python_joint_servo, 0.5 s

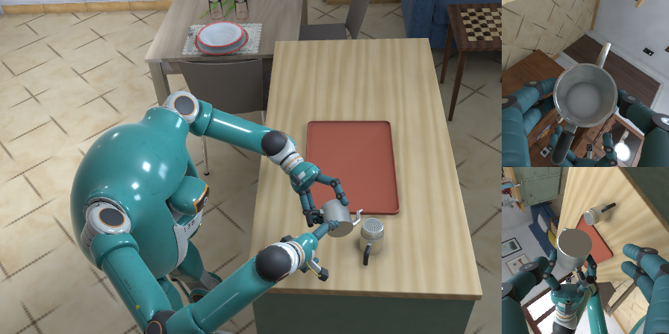R joints 74 57 -23 86 -74 79 -14, 560 -141 321, 25 77 -59, -43 -46 -77, 88, tips 0 -53 146, 12 52 147, -12 52 147. L joints 65 26 -25 117 -151 82 61, 560 -11 289, 78 -48 -40, 55 23 81, 61, tips 0 40 145, 12 -38 146, -12 -39 146. Torso joints 477. Base. Camera 750 -956 1415, -28 65 -70, 95 31 -9
right.servo_j([1.287, 0.994, -0.408, 1.494, -1.294, 1.384, -0.243])
right.gripper.move(0.088)
right.move_thumb(0.000, -0.053, 0.146)
right.move_index(0.012, 0.052, 0.147)
right.move_middle(-0.012, 0.052, 0.147)
left.servo_j([1.134, 0.449, -0.437, 2.034, -2.642, 1.438, 1.060])
left.gripper.move(0.061)
left.move_thumb(0.000, 0.040, 0.145)
left.move_index(0.012, -0.038, 0.146)
left.move_middle(-0.012, -0.039, 0.146)
torso.move(0.477)
base.move(0.000, 0.000, 0.000)

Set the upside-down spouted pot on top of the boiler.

right.servo_j([1.390, 0.874, -0.500, 1.205, -1.246, 1.468, -0.112])
left.servo_j([1.132, 0.435, -0.440, 2.037, -2.667, 1.435, 1.083])
left.gripper.move(0.046)
left.move_thumb(0.000, 0.023, 0.143)
left.move_index(0.012, -0.026, 0.144)
left.move_middle(-0.012, -0.024, 0.144)
